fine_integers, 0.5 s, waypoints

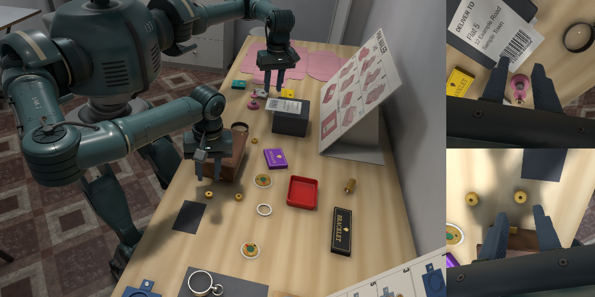R 409 -36 79, 0 0 -100, -71 -70 0, 31. L 338 355 136, 0 0 -100, -62 -78 0, 29. Base. Camera 804 -472 646, -48 60 -63, 77 64 2
40888,-3629,7914,-28978,12129,-54,3077,33795,35549,13550,29656,-10361,58,2862,0,0,0

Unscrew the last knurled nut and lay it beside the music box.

37697,592,11828,-19243,24839,-60,3077,33794,35561,13545,29656,-10361,59,2862,-8,2,0
